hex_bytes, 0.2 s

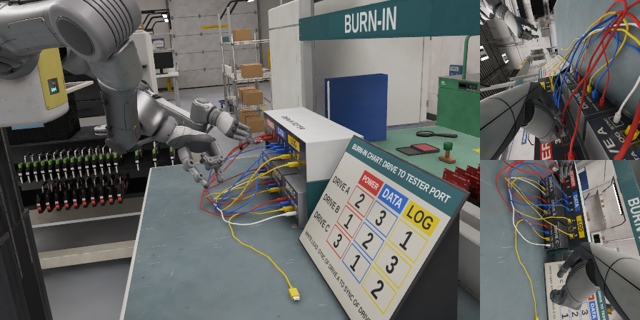R -90 316 941, 41 82 -40, 70 0 71, 15, tips 15 29 134, 16 73 136, 7 47 80, -11 44 71. L 24 341 1412, 88 48 5, -9 6 99, 1, tips 16 -37 135, 17 -59 135, 7 -49 67, -11 -46 60. Base. Camera 523, -2 28 96, 100 7 0

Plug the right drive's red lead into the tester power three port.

800800800800800800DAF8008008008008008008008008008008008007A18028BB8117F0817FFF800800800800800800800800800800800800800800800
